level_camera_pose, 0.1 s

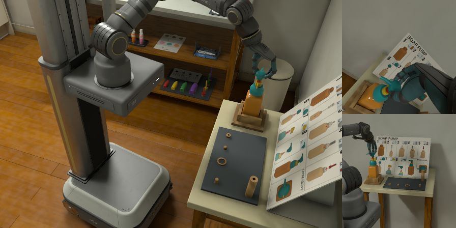R 316 602 866, 0 100 1, 86 0 -51, 25, tips 13 20 104, 20 56 105, 5 58 105. Base. Camera 812, 2 68 74, 100 -3 0
R579650467500600501586500449025t500500500i500500500m500500500 B500500500

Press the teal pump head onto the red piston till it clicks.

R579653467500600501586500449009t503532487i497483494m499486494
